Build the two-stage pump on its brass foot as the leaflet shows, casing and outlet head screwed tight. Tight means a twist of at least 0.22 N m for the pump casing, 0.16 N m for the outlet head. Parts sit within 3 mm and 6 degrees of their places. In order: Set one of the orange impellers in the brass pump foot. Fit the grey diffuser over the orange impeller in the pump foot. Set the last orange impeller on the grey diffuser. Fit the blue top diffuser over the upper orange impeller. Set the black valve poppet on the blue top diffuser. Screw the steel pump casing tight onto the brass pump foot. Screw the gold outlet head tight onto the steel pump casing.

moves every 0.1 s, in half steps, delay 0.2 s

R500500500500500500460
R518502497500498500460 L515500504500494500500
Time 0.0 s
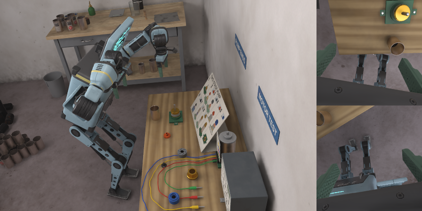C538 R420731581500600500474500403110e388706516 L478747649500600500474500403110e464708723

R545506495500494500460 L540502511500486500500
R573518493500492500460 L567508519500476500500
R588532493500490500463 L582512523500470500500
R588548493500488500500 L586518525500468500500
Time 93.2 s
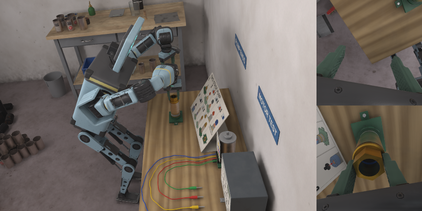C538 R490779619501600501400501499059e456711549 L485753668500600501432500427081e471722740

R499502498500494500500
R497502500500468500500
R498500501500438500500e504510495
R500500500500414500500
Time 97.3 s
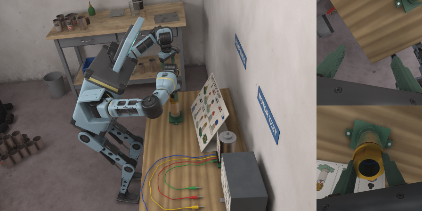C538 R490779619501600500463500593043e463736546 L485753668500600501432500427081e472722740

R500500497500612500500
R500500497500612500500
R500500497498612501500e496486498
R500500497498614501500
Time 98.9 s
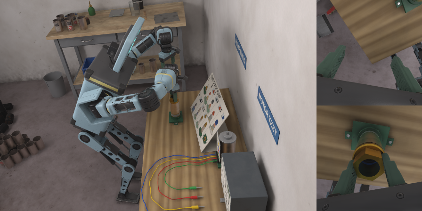C538 R490780619500600501517501402043e460722546 L486753668500600501432500427081e472722740

R498498501503610500500e492476503
R498498501503612500500
R500498503503612500500e491474504
R501498502503610500500
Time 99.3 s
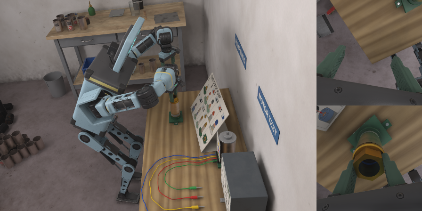C538 R490780619501600501438501422043e458717547 L486753668500600501432500427081e472721740

R501498502503596500500
R501498502502574499500e492478506
R501498502502542499500
hold
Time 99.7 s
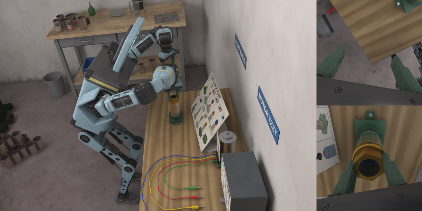C538 R490780619501600501401501487043e457712549 L485753668500600501432500427081e471721740

R501498502502502499500
hold
R501498502502500499516
hold
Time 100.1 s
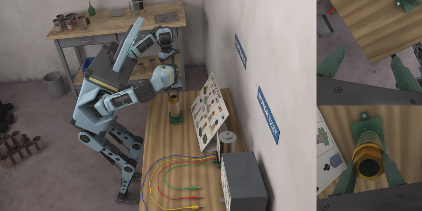C538 R490780619501600501400501499043e457712549 L485753668500600501432500427081e471721740

hold
hold
R499500498500494500500
R497500500500470500500
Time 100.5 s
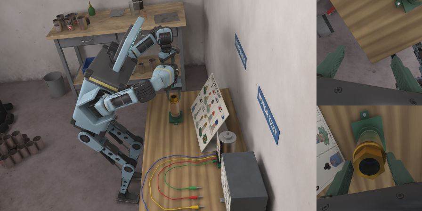C538 R490779619501600501400501499059e457712549 L485753668500600501432500427081e471721740

R498500501500440500500
R500502500500414500500
R499502498500396500500e507522493
R499500498500390500500
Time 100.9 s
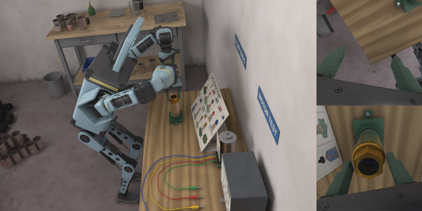C538 R490779619501600502405501467059e458715547 L485753668500600501432500427081e471721740

R499500498500388500500
R499502498500388500500e508522497
R500500500500390500500
R500500500500390500500
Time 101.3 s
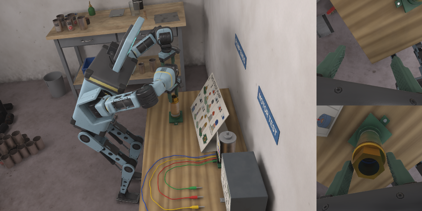C538 R489780619500600502461502408059e459720546 L485753668500600501432500427081e471721740

R502502499500388500500e505520497
R500500497502386499500
R499500498500388500500
R500500500499390498500e506518501
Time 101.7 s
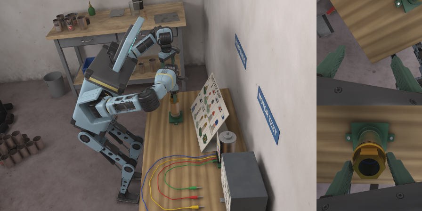C538 R489779618499600502544502410059e461725545 L486753668500600501432500427081e472722740

R500500500500388500500
R502500499500390500500e504512502
R502502499500388500500
R503500500502386499500e504514502
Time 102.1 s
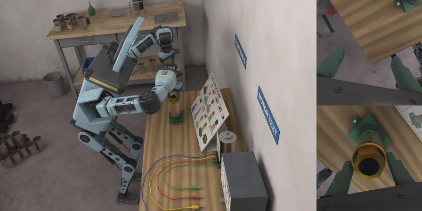C538 R489779618498600501596502473059e462729546 L485753668500600501432500427081e471721740

R500502500500388500500
R500500500500388500500e502508503
R501500502500388500500
R501500502502388499500
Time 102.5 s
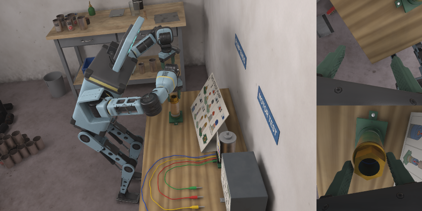C538 R490779618499600500584501555059e463732546 L486753668500600501432500427081e472722740

R501498502502386499500e502508499
R502500499500388500500
R500500500499390498500
R500502500500406500500
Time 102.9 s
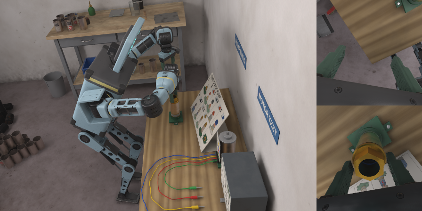C538 R490779619500600500514500599059e463735546 L485753668500600501432500427081e472722740

R500500500500424500500e500502500
R500500500502456499500
hold
hold
